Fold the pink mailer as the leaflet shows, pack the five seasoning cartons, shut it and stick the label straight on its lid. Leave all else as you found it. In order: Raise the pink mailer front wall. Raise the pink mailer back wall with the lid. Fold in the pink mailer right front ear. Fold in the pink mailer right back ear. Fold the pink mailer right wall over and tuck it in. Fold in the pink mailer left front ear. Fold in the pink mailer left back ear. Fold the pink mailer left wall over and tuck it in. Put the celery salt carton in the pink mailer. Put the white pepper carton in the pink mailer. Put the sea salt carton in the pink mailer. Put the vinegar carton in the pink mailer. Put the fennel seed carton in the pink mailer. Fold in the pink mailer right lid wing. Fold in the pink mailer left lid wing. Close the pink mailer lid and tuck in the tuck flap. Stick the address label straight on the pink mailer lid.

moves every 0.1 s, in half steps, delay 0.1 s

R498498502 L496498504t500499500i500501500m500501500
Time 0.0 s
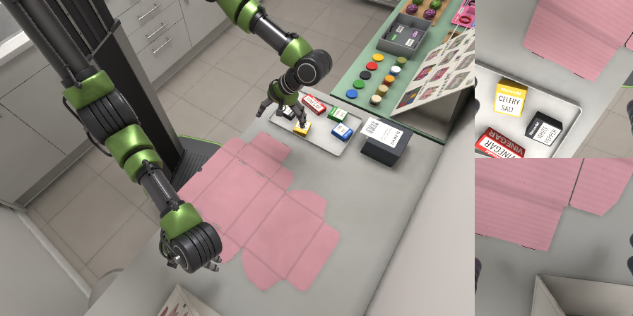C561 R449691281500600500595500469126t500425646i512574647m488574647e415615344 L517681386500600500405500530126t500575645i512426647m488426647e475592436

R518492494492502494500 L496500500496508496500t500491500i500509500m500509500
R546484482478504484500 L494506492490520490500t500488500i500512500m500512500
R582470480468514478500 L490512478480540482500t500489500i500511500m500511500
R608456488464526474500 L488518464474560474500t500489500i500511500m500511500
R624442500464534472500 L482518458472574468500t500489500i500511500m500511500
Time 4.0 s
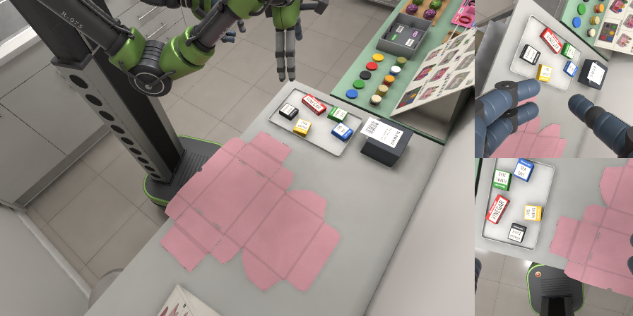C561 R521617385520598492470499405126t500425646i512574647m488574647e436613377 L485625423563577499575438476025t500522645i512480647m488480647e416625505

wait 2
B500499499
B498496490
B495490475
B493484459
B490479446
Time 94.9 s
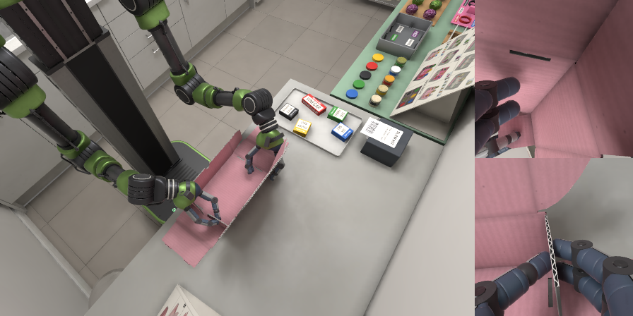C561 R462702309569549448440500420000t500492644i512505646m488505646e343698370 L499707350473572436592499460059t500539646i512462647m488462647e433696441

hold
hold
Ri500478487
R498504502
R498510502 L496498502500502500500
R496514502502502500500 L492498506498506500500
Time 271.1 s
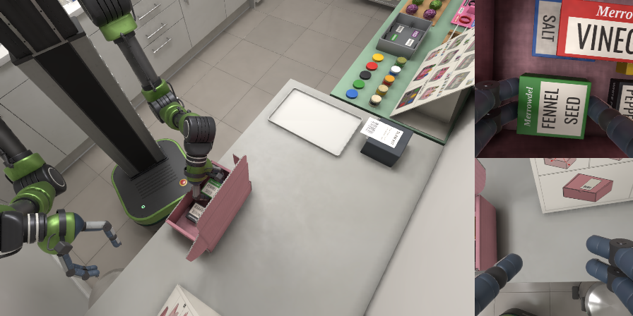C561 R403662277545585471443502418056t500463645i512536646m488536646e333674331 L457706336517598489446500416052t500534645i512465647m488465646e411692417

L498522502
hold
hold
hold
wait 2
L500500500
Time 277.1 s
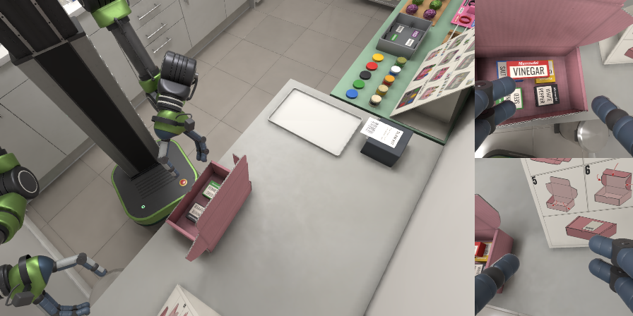C561 R402657259573567486461524411061t500461645i512539646m488539646e324658324 L451652332520582446432472432067t500543646i512459647m488459646e415676417

hold
hold
R500498502
hold
L498498502
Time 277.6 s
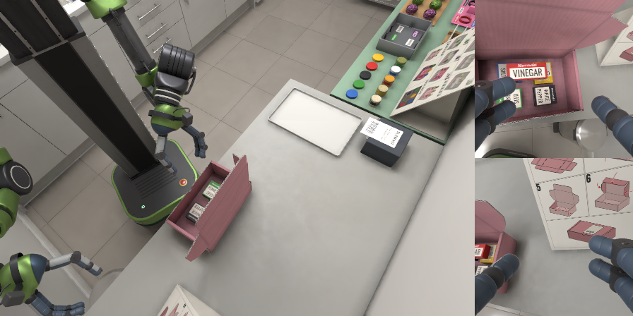C561 R402654259573567486461524411061t500461645i512539646m488539646e323655324 L451649332520582446432472432067t500543646i512459647m488459646e414673417

hold
B500500501
B503504511
B507512529
B511519544
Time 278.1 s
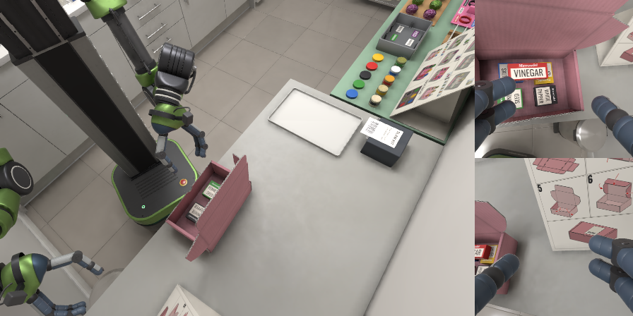C561 R404654260573567487462524411061t500461645i512539646m488539646e325655324 L452649334521581446433472431067t500543646i512459647m488459646e415673418

B512521550
B511520547
B508514533
B504506514
hold
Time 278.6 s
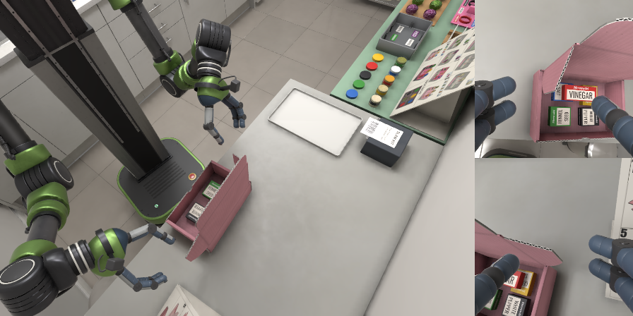C561 R444655275574568499477524406061t500461645i512539646m488539646e353655325 L480650355529582450445471422067t500543646i512459647m488459646e427673433

hold
hold
hold
hold
hold
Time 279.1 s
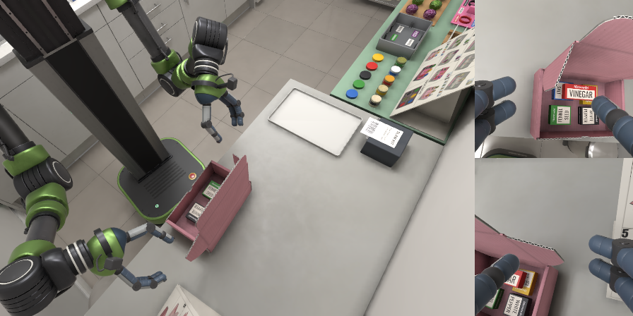C561 R443654274574567499477524406061t500461645i512539646m488539646e354655325 L478649355530582450445472421067t500543646i512459647m488459646e427673433

hold
hold
hold
hold
hold
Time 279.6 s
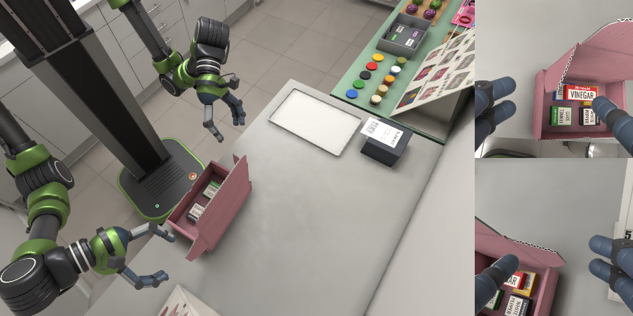C561 R443654275574567499477524406061t500461645i512539646m488539646e354655325 L478649355530581450445472421067t500543646i512459647m488459646e427673433

L502500502
R506496502500496494500 L508504494498502502500
R514494502500494488500 L516508486496504506500
R520494498500492482500 L524514478494504508500
R522496496502492482500 L526516474494504508500
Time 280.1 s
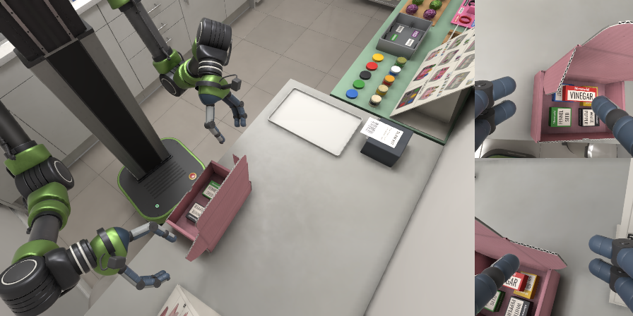C561 R444654275576565500479525405061t500461645i512539646m488539646e354654325 L479650354528581449445470422067t500543646i512459647m488459646e428673433

R514496496 L518514482496502506500
L508506490
hold
R498498502500500498500
hold
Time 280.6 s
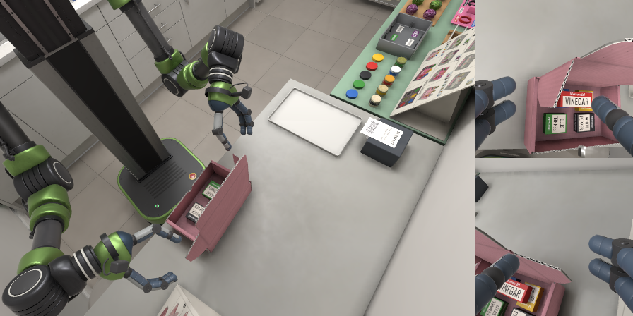C561 R447653274581559504485527405061t500461645i512539646m488539646e355653324 L483652350524581447445466424067t500543646i512459647m488459646e429672432

hold
hold
hold
R506508510498490500500 L500508494500498502500
R514518518498478498500 L502520486500496502500t500495499i500504500m500504500
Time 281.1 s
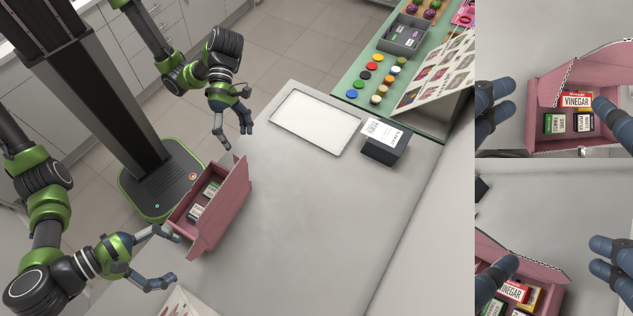C561 R447653274581558504485527405061t500461645i512539646m488539646e355653324 L483652350524581447445466424067t500543646i512459647m488459646e429672432

R526532528498468496500 L506534476500492504500t500498500i500502500m500502500
R532540534498464496500 L508544468500492504500t500493499i500506500m500506500
R536546540498466496500 L510550466500492504500t500501500i500501500m500501500
R536544540498472498500 L512552468t500501500i500499500m500499500
R530538536498480498500 L510544474i500498500m500498500
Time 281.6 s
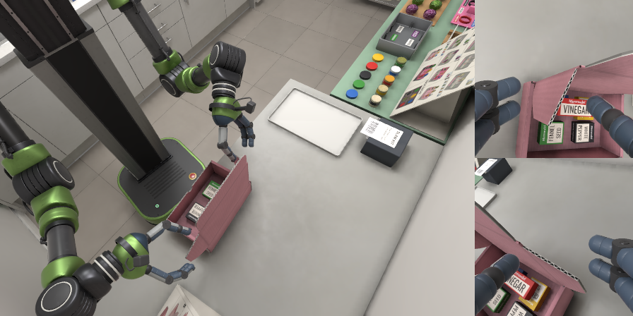C561 R454661280580556521508526404061t500461645i512539646m488539646e360648321 L485661344524582448450465421059t500538645i512463647m488463647e427673432

R524528528498486498500 L508532482
R512516518498492500500 L504518490
hold
hold
hold
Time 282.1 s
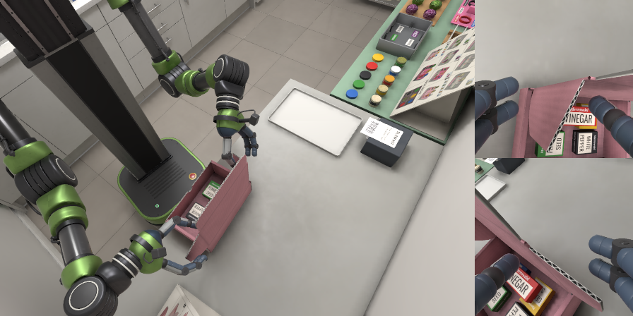C561 R458666285578556527516525404061t500461645i512539646m488539646e364645321 L486666341524582448450465421061t500540645i512461647m488461647e426673432

R498498504502508508500t500504500i500496500m500496500 L498498500500494504500t500496500i500504500m500504500
R496498504504520516500t500512500i500488500m500488500 L498498498500488508500t500488500i500512500m500512500
R494496506508532526500i500488500m500488500 L496498498498480514500t500488500i500512500m500512500
R492494508510542532500t500511500i500489500m500489500 L496498498498476516500t500489500i500511500m500511500
R490496510514546536500t500508499i500494499m500494499 L494498498498472518500t500492498i500506499m500506499
R490496510514550536500t500518494i500486496m500486496 L494498498498470518500t500497500i500503500m500503500
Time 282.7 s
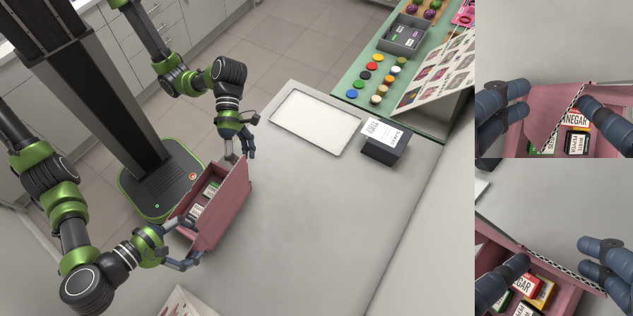C561 R457666285573565518497529404038t500472645i512527647m488527647e362650325 L486666340523583450461461417038t500528646i512473647m488473647e426673431

R490496510516552532500t500527488i500480493m500478493 L494498498498470520500t500493498i500506499m500506499
R490496512518554528500t500520491i500485495m500482494 L494500496496470522500t500484495i500513497m500513497
R488496516520556522500t500511497i500491498m500484496 L494500496494470522500t500498500i500503500m500502500
R488496518522556518500t500501502i500501502m500490498 L492500498492470522500t500506502i500496501m500496501
R490496518526556516500t500497504i500505504m500493499 L492500500492472520500t500510504m500494502
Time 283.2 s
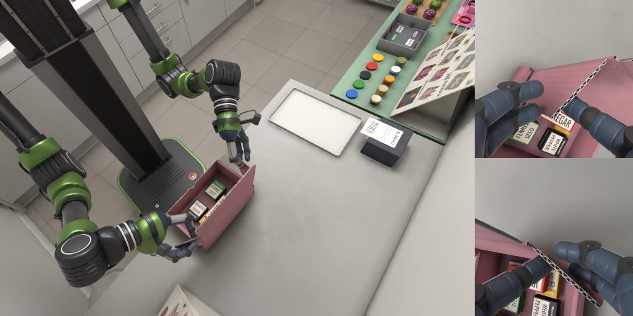C561 R455667287559580501455534418006t500490639i512508641m488520645e360657333 L485667339521586453486455412016t500516643i512483645m488481645e424674431

R492498518530554514500t500495503i500507503m500495499 L492500498492474518500t500506502
R494500518536554510500t500495503i500507503m500497499 L492500496498486510500t500502500m500499500
R496500518538552504500t500496502i500506502m500498499 L492500496504500502500
R498500516538548500500t500496501i500505501m500499499 L490500496512514494500
R498502514534540498500 L490502496516522490500
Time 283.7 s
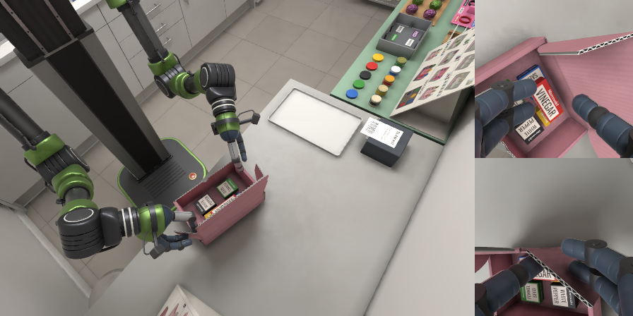C561 R453666290551586498425544451017t500484644i512516645m488520646e357662339 L484667339518587454504452412031t500525645i512477646m488476647e422674432

R498510516512518500500t500497501i500503501m500499500 L490502496520524488500
R496516518490494504500m500500501 L490502496520526486500
R494522520472478508500 L490502494520526486500
R494526520466470510500 L488502494520526486500
R496526520464468510500t500499500i500501500 L490502494520526486500
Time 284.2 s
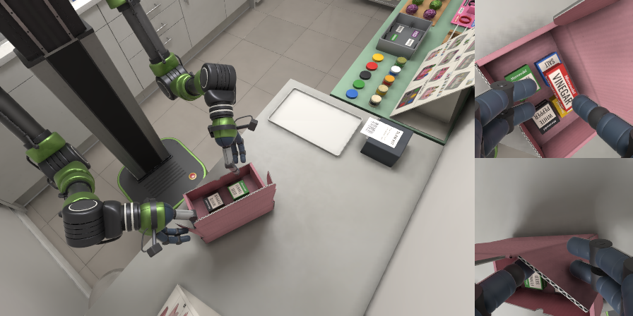C561 R452669293550587498420545461024t500480645i512520647m488521647e355665343 L482668338519591462485465408031t500525645i512477646m488476647e425672427

R496526520464468510500m500499499 L490502496520526486500
R496524520464468510500 L490502496520526488500
R494524522464468508500 L488502496520524488500
R494524520464468508500 L490502498518522488500
R494524520464468508500t500497500i500503500m500502500 L490500498516520488500
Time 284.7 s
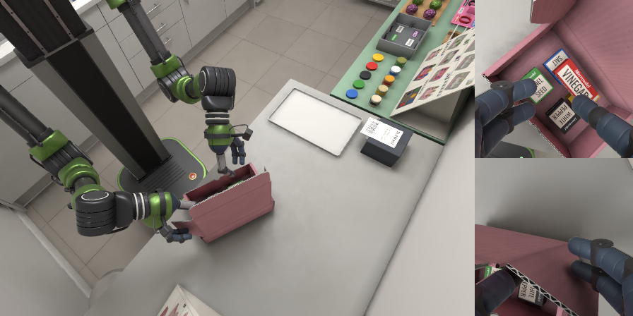C561 R451674297546588485430525433025t500479645i512521647m488521646e355666346 L480669336522594472465481408031t500525645i512477646m488476647e428669422

R494520518470472508500m500503500 L492500498514518490500
R496514514478480506500 L494500498510514494500
Rm500501500 L496500500
hold
Rm500499500
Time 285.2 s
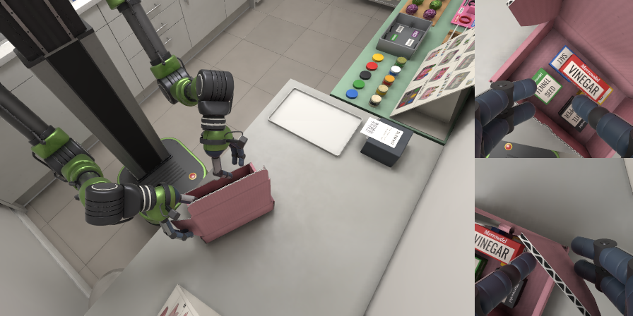C561 R451679299545586476443507418032t500476645i512524647m488525647e355668349 L479669336525594478453492412031t500525645i512477646m488476647e429668418

hold
R498498502498500500500m500498500
R496500502498498500500 L496498500502502498500
hold
Rm500497500
hold
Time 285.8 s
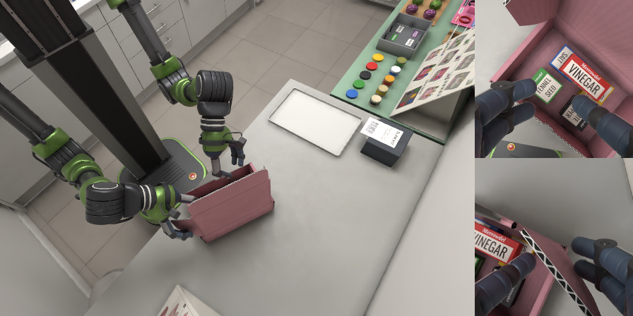C561 R450679300545586475443506418031t500476645i512524647m488525647e355668349 L478669336525594479452493413031t500525645i512477646m488476647e429668418

hold
hold
R494500502498492500500 L510500508496514496500
R488500500496482500500 L522504514490528492500
R482500498496470498500 L538508522484546488500
R478500496494462498500 L548510526480558484500
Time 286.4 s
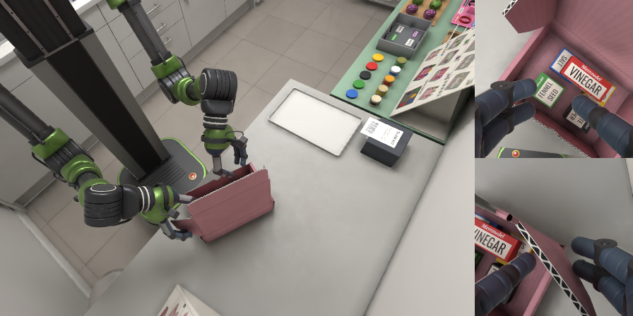C561 R449679299547585478451505413031t500476645i512524647m488523647e354668348 L481670337525592471440492420031t500525645i512477646m488476647e430668421

R474502494494458496500 L554510528478566482500
R474502492494456498500 L556510528476570482500
R474502492494456498500 L558508526476570482500
R476500492494456498500m500501500 L558508524476568482500
R478502494496462498500 L554508508478562484500
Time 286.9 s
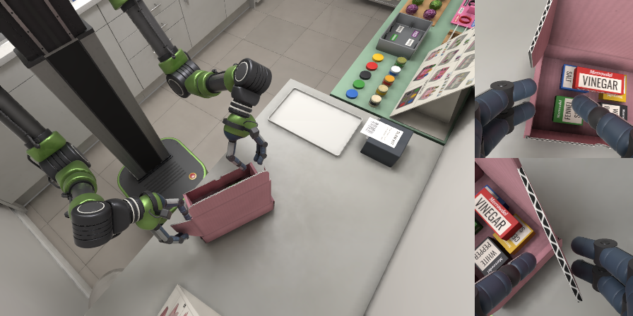C561 R444680298554584489478502403030t500476645i512524647m488522647e354666344 L492672342518584448411492456031t500525645i512477646m488476647e436667425

R482500496496470498500 L548504490482552486500
L534500476488534490500
L518498470
R496498502500498500500 L508496468
L504496470
